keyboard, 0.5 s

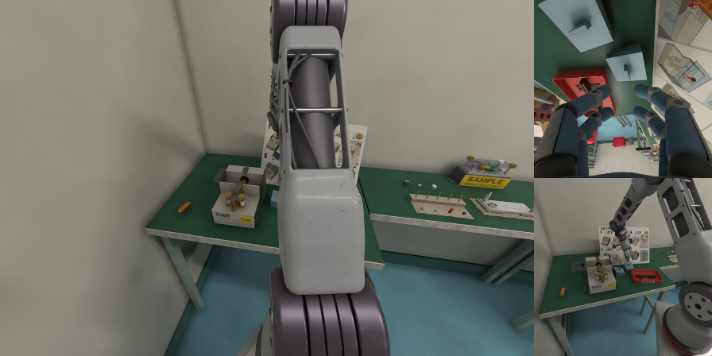R 146 478 630, 39 90 -20, 44 1 90, 31, tips 19 -23 147, 18 24 147, -18 23 146, -18 -23 146. Base. Head -50 37. Camera 1388, 0 60 80, 100 0 0

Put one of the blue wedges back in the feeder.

> d13 f24 w3 q13 l1
